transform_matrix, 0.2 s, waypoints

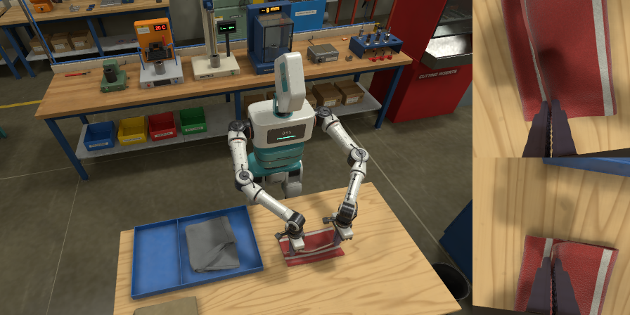R 603 -99 48, 3 1 -100, -100 -1 -3, 4. L 603 131 47, 4 0 -100, -100 1 -4, 4. Base. Camera 1221 -449 1386, -70 12 -70, 21 98 -4
right matrix: 0.006 -0.999 0.034 0.603 -1.000 -0.006 0.005 -0.099 -0.005 -0.034 -0.999 0.048; gripper: 0.004
left matrix: -0.006 -0.999 0.039 0.603 -1.000 0.006 -0.004 0.131 0.004 -0.039 -0.999 0.047; gripper: 0.004
base: 0.000 0.000 0.000

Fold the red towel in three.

right matrix: 0.001 -0.999 0.032 0.607 -1.000 -0.001 0.004 -0.099 -0.004 -0.032 -0.999 0.044; gripper: 0.006
left matrix: -0.001 -1.000 0.026 0.606 -1.000 0.001 -0.004 0.131 0.004 -0.026 -1.000 0.045; gripper: 0.006
base: 0.000 0.000 -0.001
